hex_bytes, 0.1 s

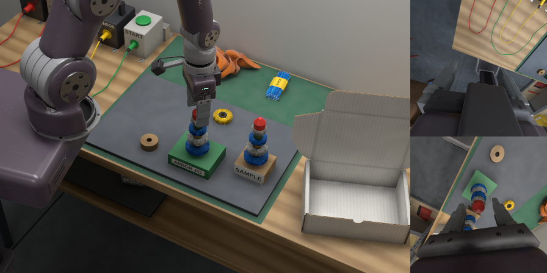R 11 1054 1122, 0 100 0, -29 0 96, 60. L -537 912 1419, 0 100 0, 96 0 -29, 94. Base. Camera 1229, 2 71 70, 100 -3 0

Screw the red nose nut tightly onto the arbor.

80780674F8008008005B6800800800800800800000800800800
